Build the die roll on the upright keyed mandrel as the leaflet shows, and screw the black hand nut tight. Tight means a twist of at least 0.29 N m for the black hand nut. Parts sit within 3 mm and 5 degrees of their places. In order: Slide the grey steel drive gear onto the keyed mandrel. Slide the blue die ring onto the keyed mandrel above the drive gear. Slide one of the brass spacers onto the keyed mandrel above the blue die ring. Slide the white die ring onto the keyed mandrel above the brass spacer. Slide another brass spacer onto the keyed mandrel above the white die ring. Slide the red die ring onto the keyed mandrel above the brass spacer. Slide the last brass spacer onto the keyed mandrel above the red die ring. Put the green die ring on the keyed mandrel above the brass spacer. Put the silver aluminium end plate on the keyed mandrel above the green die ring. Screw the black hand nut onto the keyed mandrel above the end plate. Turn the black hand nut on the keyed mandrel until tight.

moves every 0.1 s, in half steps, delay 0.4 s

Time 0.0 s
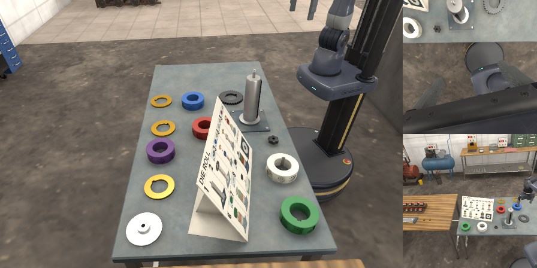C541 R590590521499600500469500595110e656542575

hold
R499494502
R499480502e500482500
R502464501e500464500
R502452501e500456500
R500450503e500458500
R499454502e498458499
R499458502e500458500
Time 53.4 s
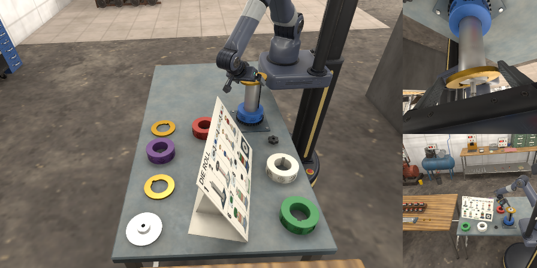C541 R545652501545571554416514552107e557551519

R510500513504472501500
R509500515503476502500
R508502516503480502500
R508502516506486502500
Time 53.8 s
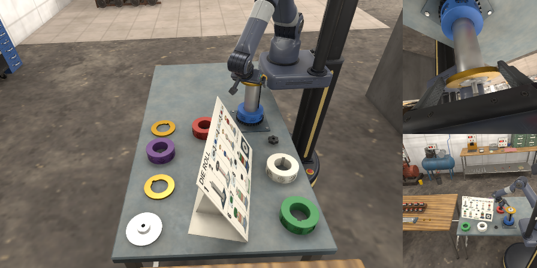C541 R546652500528572564407503537107e563551516

hold
hold
hold
R502500514514506498500
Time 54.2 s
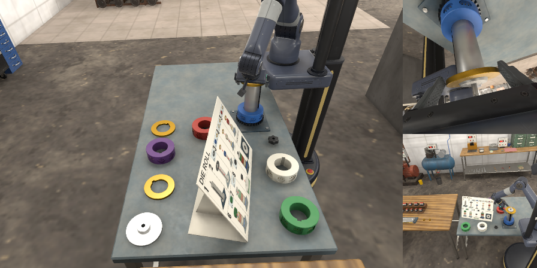C541 R547653500516572567403501523107e566550515

R500502513521510499500
R503506512517504498500
R504508514507494498504
R503510512503496500500
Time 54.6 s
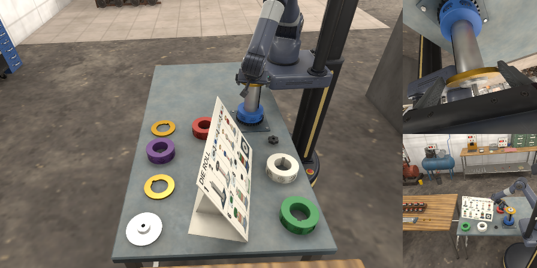C541 R547653500516570570403500522107e566552513

R502514514503500502500
R503520512
R503530512
R503546512
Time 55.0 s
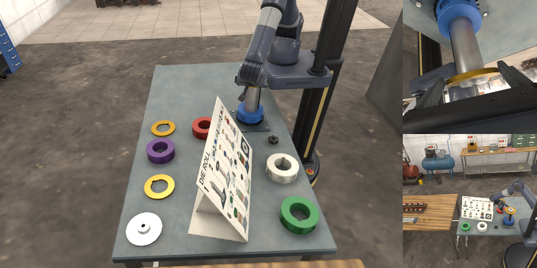C541 R547654500518565573403500524106e564555511

R503560512503498500500
R503570512
R503576512
R503578512
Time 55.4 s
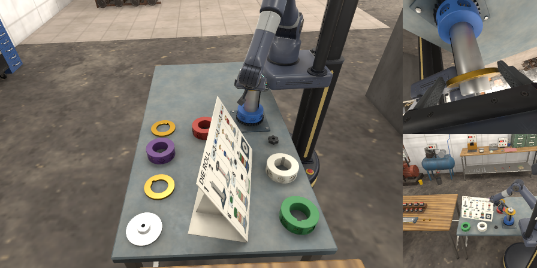C541 R547661500518566573403499525106e563559508

R503576512
R501566511
R501554511
R503538512
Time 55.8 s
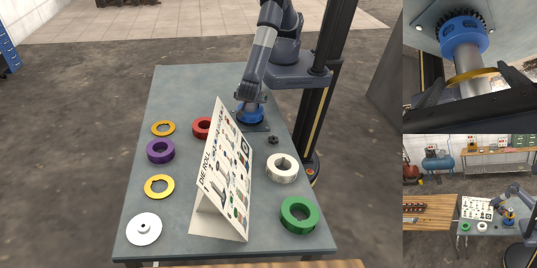C541 R547677500518566573403499525106e559569502

R503524512
R503510512
hold
hold
